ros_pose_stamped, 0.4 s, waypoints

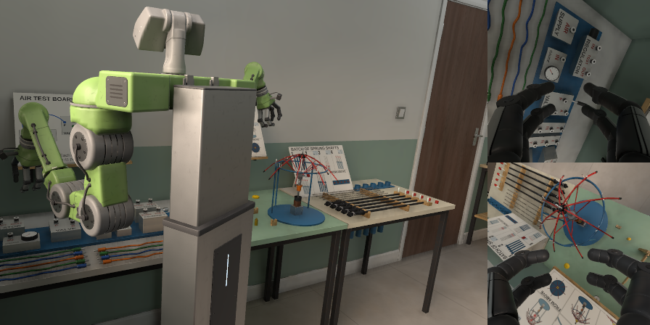R 91 -776 439, -27 -37 -89, -4 93 -37, 47, tips 18 -32 131, 18 31 130, -18 32 131, -18 -32 130. L 553 113 247, 37 -7 -93, 91 -16 38, 40, tips 18 28 147, 18 -28 146, -18 -28 147, -18 28 146. Base. Camera -655 807 639, 48 -85 -22, -86 -50 7
right_pose: {position: {x: 0.0908, y: -0.7755, z: 0.4388}, orientation: {x: -0.008, y: -0.972, z: 0.191, w: 0.138}}
right_gripper: {position: 0.0470}
right_thumb: {thumb_x: 0.0184, thumb_y: -0.0316, thumb_z: 0.1310}
right_index: {index_x: 0.0184, index_y: 0.0314, index_z: 0.1301}
right_middle: {middle_x: -0.0184, middle_y: 0.0317, middle_z: 0.1305}
right_ring: {ring_x: -0.0184, ring_y: -0.0316, ring_z: 0.1305}
left_pose: {position: {x: 0.5534, y: 0.1130, z: 0.2466}, orientation: {x: 0.753, y: 0.630, z: 0.123, w: 0.146}}
left_gripper: {position: 0.0399}
left_thumb: {thumb_x: 0.0182, thumb_y: 0.0281, thumb_z: 0.1466}
left_index: {index_x: 0.0184, index_y: -0.0278, index_z: 0.1463}
left_middle: {middle_x: -0.0184, middle_y: -0.0278, middle_z: 0.1466}
left_ring: {ring_x: -0.0184, ring_y: 0.0278, ring_z: 0.1463}
base: {forward: 0.0000, left: 0.0000, turn_left: 0.000}

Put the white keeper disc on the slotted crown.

right_pose: {position: {x: 0.1814, y: -0.7046, z: 0.3955}, orientation: {x: 0.107, y: -0.905, z: 0.276, w: 0.307}}
right_gripper: {position: 0.0474}
right_thumb: {thumb_x: 0.0184, thumb_y: -0.0317, thumb_z: 0.1316}
right_middle: {middle_x: -0.0184, middle_y: 0.0319, middle_z: 0.1305}
right_ring: {ring_x: -0.0184, ring_y: -0.0311, ring_z: 0.1304}
left_pose: {position: {x: 0.5549, y: 0.1137, z: 0.2454}, orientation: {x: 0.753, y: 0.630, z: 0.123, w: 0.146}}
left_thumb: {thumb_x: 0.0182, thumb_y: 0.0279, thumb_z: 0.1465}
left_index: {index_x: 0.0184, index_y: -0.0279, index_z: 0.1463}
left_middle: {middle_x: -0.0184, middle_y: -0.0279, middle_z: 0.1466}
left_ring: {ring_x: -0.0184, ring_y: 0.0279, ring_z: 0.1462}
base: {forward: -0.0003, left: -0.0001, turn_left: 0.000}
